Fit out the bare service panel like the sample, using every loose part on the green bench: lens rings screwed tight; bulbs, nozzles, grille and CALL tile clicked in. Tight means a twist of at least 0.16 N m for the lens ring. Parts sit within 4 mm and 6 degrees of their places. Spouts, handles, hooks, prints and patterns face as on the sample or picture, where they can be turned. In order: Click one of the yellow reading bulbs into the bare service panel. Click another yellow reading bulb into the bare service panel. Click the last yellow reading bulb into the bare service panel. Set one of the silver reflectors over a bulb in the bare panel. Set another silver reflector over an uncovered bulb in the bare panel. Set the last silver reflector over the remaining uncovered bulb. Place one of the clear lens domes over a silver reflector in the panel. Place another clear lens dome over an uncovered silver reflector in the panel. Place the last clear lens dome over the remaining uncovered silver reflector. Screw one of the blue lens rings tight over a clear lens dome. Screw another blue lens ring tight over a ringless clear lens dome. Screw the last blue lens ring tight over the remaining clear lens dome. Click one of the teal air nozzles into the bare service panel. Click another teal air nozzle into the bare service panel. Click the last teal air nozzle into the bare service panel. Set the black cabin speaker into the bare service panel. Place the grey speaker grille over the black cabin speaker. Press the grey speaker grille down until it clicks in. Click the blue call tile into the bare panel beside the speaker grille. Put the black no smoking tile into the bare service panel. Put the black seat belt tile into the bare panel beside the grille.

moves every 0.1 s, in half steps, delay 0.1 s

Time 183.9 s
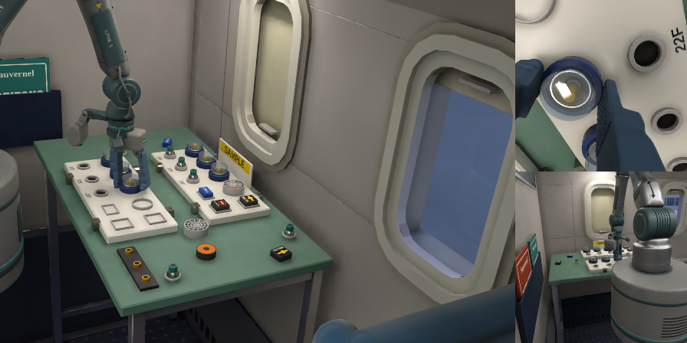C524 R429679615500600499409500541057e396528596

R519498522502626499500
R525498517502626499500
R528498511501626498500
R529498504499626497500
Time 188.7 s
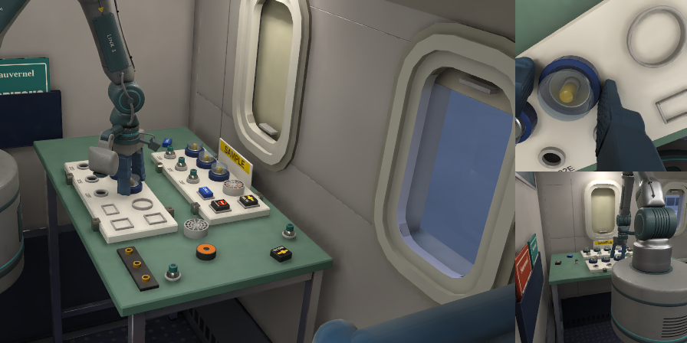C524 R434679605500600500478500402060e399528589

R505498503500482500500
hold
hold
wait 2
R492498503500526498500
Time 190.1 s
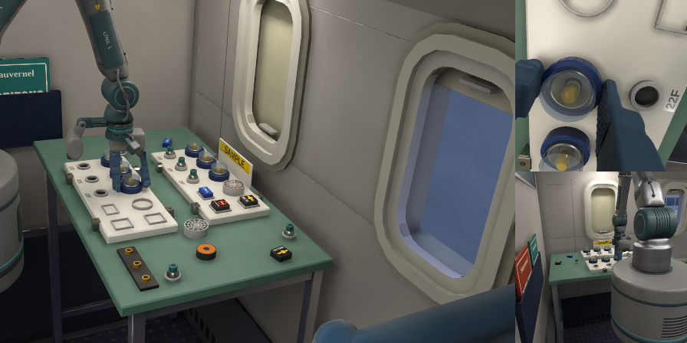C524 R429679611500600499401500484057e396527594

R506498530502624498500
R514498528504624497500
R518498525504624499500
R525498520502624496500
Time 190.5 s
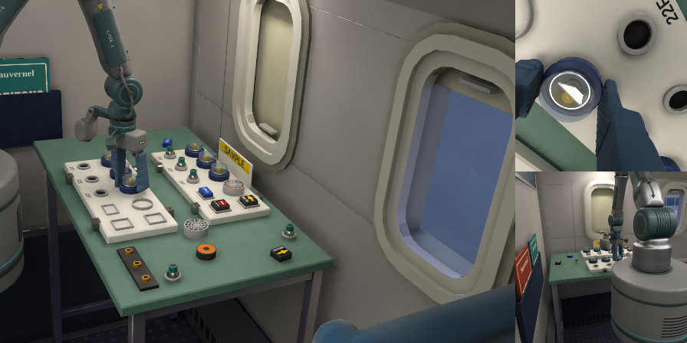C524 R430679617499600499423500564057e397529597

R528498514500624497500
R529498507499622497500
R530498500499622496500
R529498494499622496500
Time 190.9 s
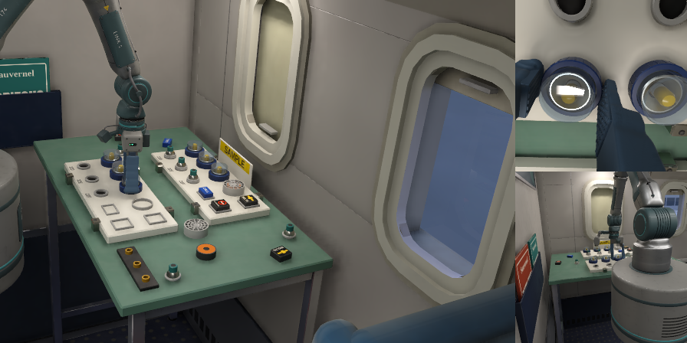C524 R435679619499600500497500600057e399530597

R527498488498624498500
R524498483498622499500
R520498478497618499500
R513498478497600500500
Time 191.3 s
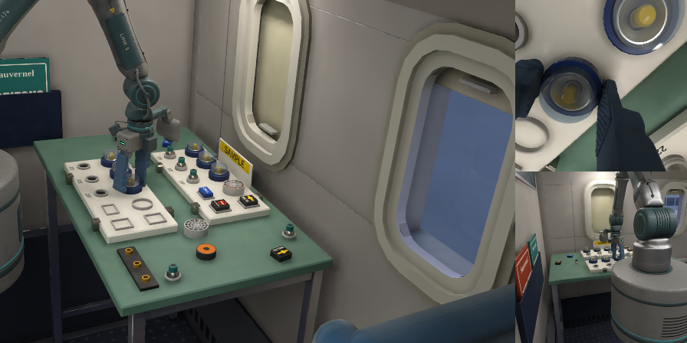C524 R441679617499600501573500568057e401531595

R507498480497580500500
R503498486497558501500
R500498487497544501500
R501498490498536501500
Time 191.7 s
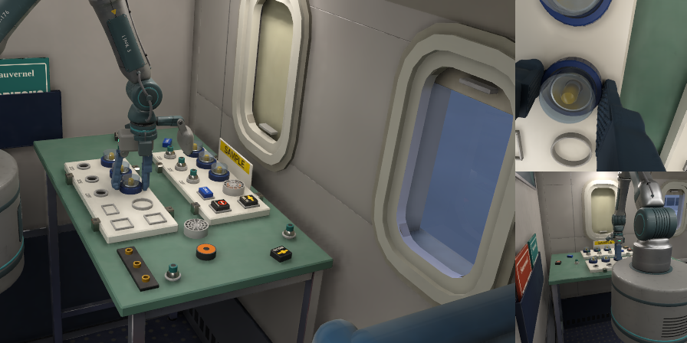C524 R443679614500600501597500523057e402531593

R500498492498530500500
R499498494498518500500
hold
hold
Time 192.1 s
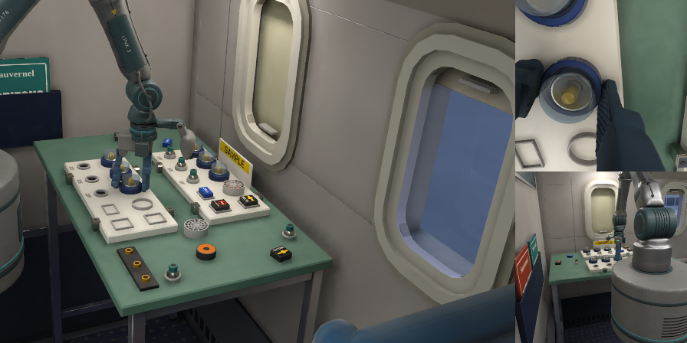C524 R443679613500600500600500507057e402531593

R498498498500502502510
R498498498500502500508
hold
hold
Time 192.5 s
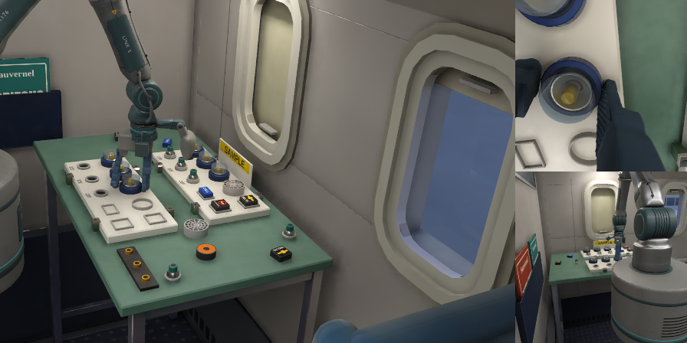C524 R443679613501600500600499506065e402531593

hold
R500496500
hold
R502496500
hold
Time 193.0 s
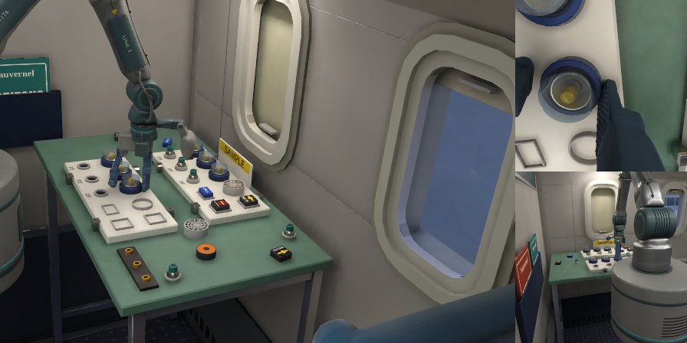C524 R443679613500600500600500506065e402531593

hold
hold
R498478500
R498456502500500500469
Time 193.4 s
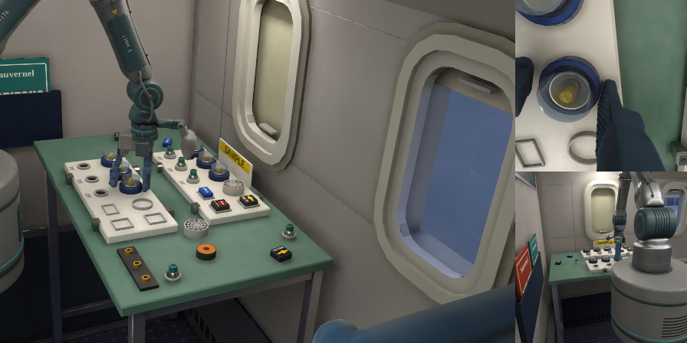C524 R443678613500600500600500506065e401530592

R495428512500496500500
R488420529502488500500
R476436562502476498500
R463464595504464496500
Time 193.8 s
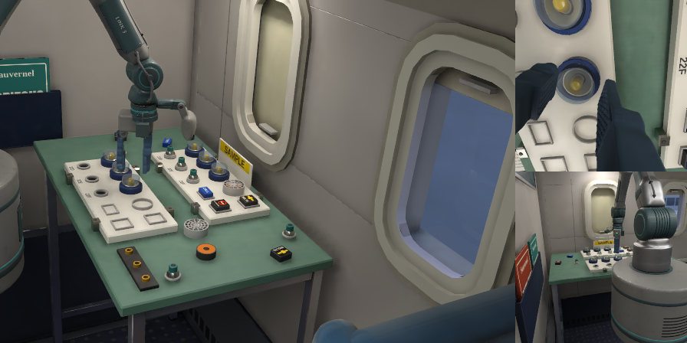C524 R441664619501600501599499514034e391523591

R456488613505458497500
R456496618505456495500
R456498616506456495500
R455498615507456494500
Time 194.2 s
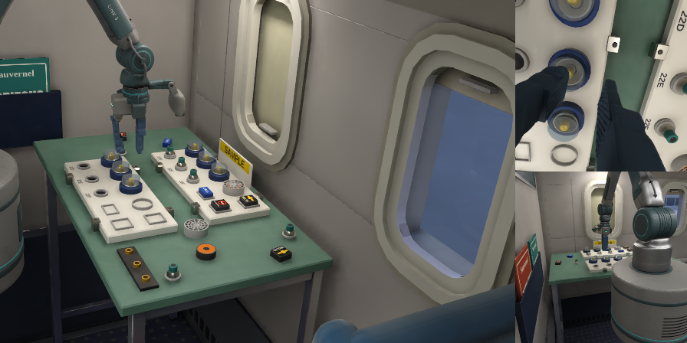C524 R433663642504600504591495542034e386524601

R456498614505456494500
R456500615506456494500
R457502615503458495500
R457506613505458494500
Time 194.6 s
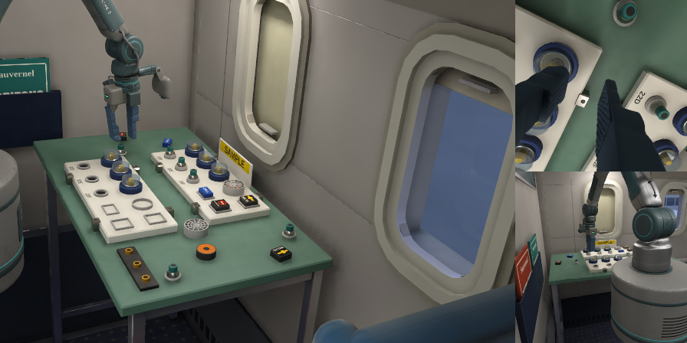C524 R424663665506600507574490567034e381527611

R460524601505462494500
R467540581504468496500
R482552547503482497500
R495548516
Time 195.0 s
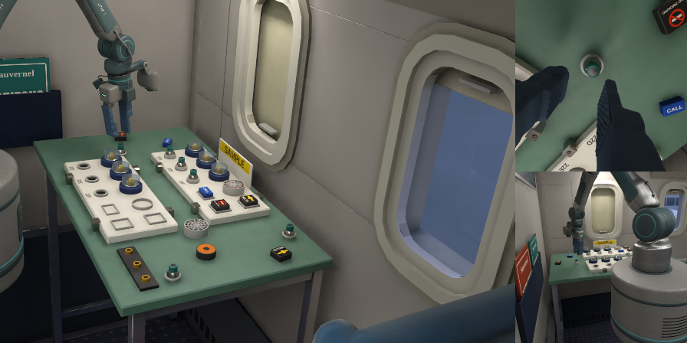C524 R417670682508599510557487581034e380533622

R499530498
hold
hold
hold
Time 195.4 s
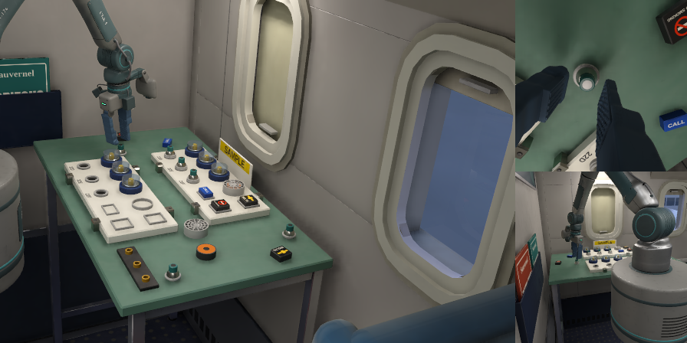C524 R417674682508599511557486581034e381535624

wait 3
R501496494
hold
hold
R499498498
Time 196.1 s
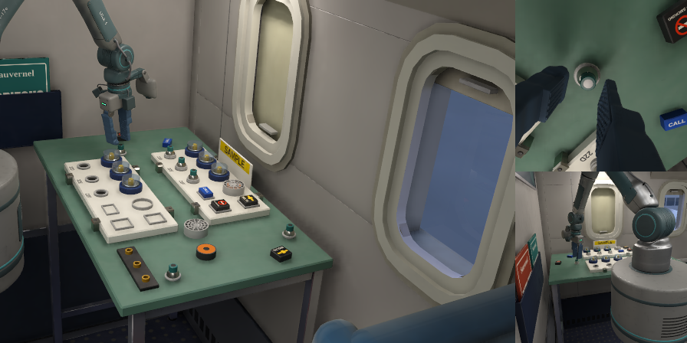C524 R418674681508599511557486581034e381535624

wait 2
R500506500
R498516501
R498528501
R499534498
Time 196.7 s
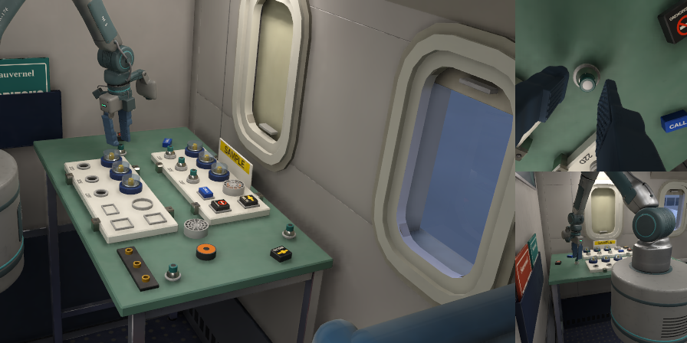C524 R418676682508599511557486581034e382537626

R499530496
R499520496500500500492
R497508495
R497502495
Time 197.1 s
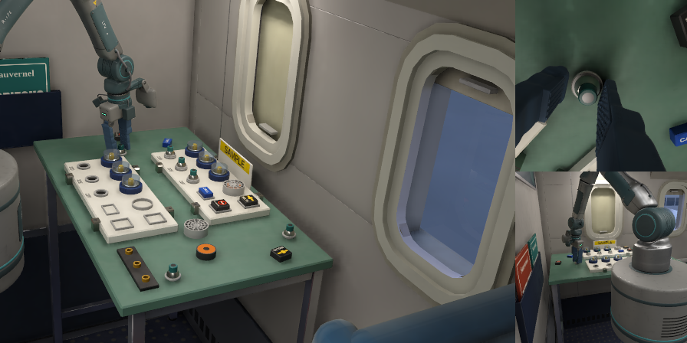C524 R418682682508599511557487581034e383540628

hold
hold
R499498498500500500489
hold
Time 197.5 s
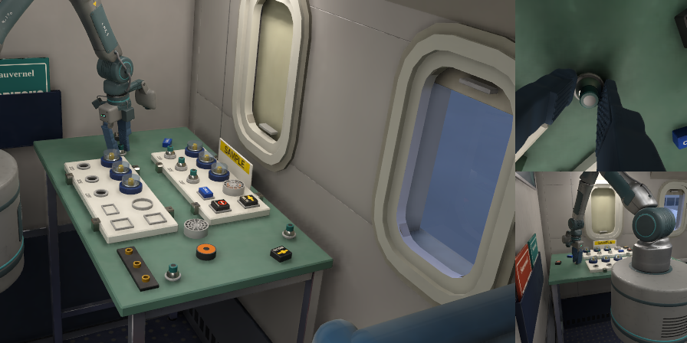C524 R417682682508599511557487581023e383540628

hold
hold
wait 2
R499478496
R498454494500496500500
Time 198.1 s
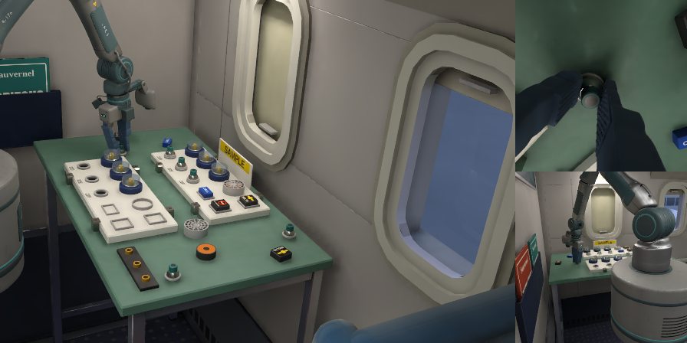C524 R417682682508599511557487581021e383540628

R492428481500484500500
R482420467497466499500
R474432448496448500500
R464456435496434502500
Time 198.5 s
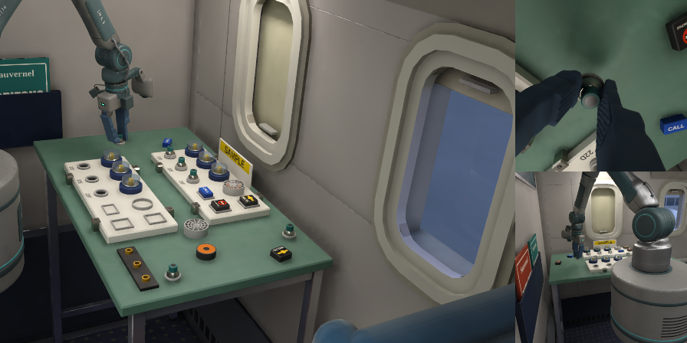C524 R415669677507599511544487589021e378530618

R462478427497428503500
R462484426497426503500
R462488427496426503500
R460490427498424502500
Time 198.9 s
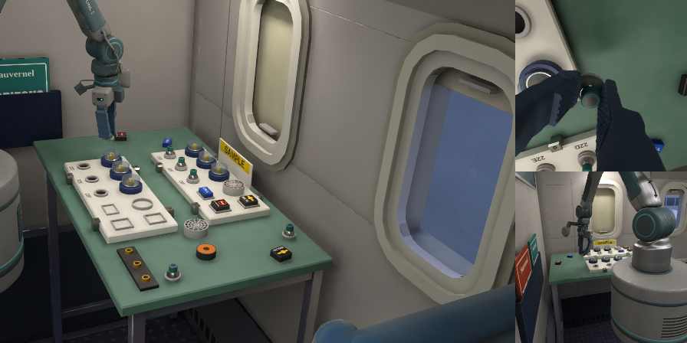C524 R408664663500599511497489599021e375523609

R461494428500424502500
R462500427501426502500
R463516428503428503500
R465530434504434502500
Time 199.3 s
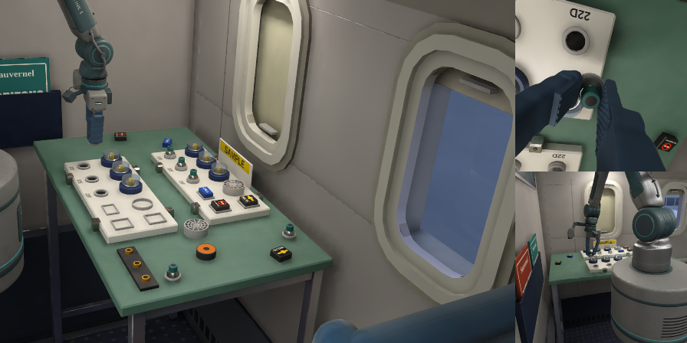C524 R400664649494599510448488585021e373520603

R476542454502454501500
R489544477500478500500
R497530494
hold
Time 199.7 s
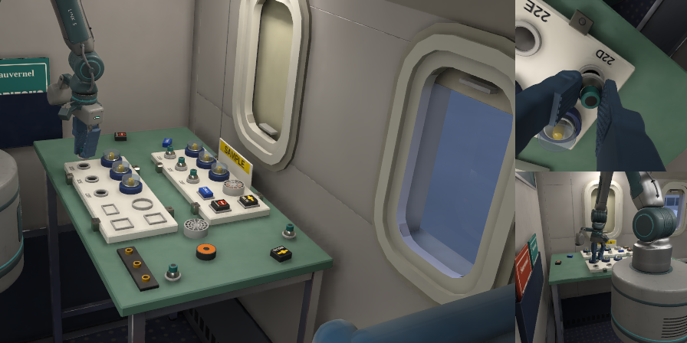C524 R396673642490599509427487568021e378523606

hold
hold
R500498497
R499500499500500500490
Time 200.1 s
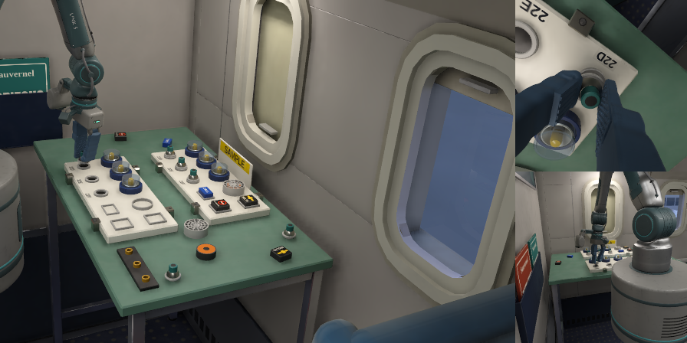C524 R396673642491599509427487568021e378523606

R497502500
R499504501
R500508500
R499508499
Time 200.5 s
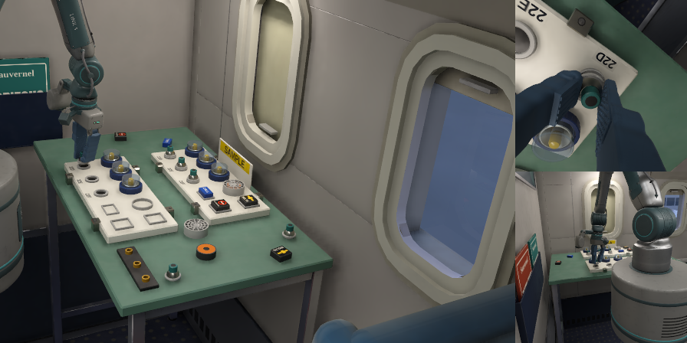C524 R396674642490599509427487568021e378524607

R499510499
R497508497
R500510497
R502512496
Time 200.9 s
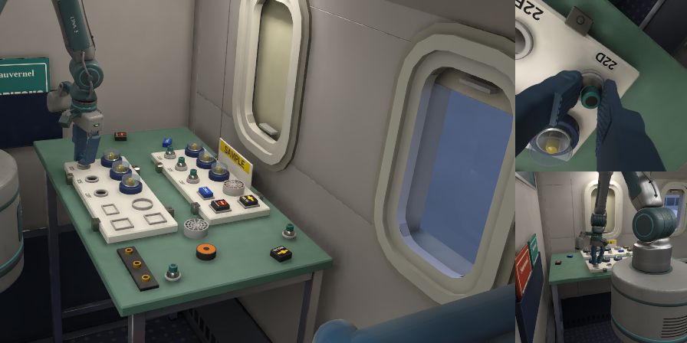C524 R396676643491599509427487568021e379524608

R502514496
R502514496
R502514496
R502512496
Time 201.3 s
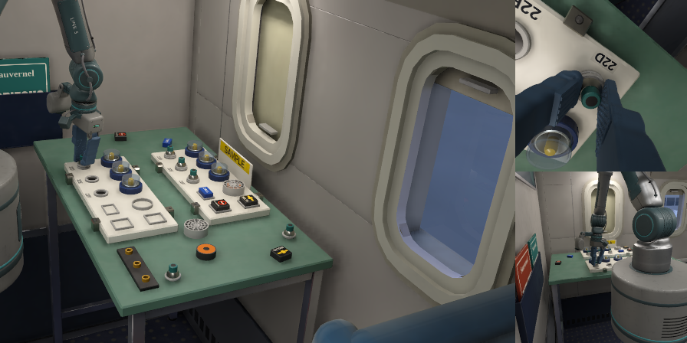C524 R396677643490599509427487567021e380525609

R502512496500500500500
hold
hold
R502506496
